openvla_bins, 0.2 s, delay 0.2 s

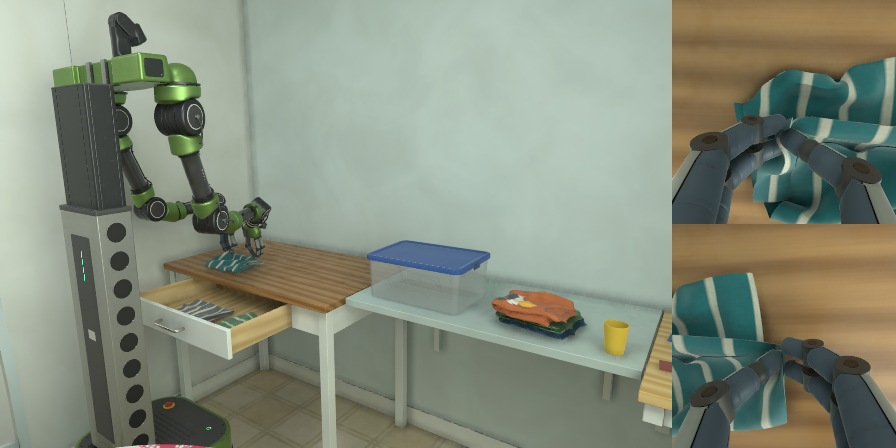R -357 136 2172, 10 94 33, 82 11 -56, 0, tips 0 -9 146, 12 6 147, -12 6 148. L -499 126 2300, 6 96 28, 73 15 -66, 0, tips 0 6 142, 12 -7 144, -12 -6 145. Base. Camera 1400, -2 -98 -20

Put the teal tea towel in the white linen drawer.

132 130 140 128 122 124 0 128 128 128 128 128 128 128 128 128 126 130 132 128 118 123 0 128 128 128 128 128 128 128 128 128 128 128 128
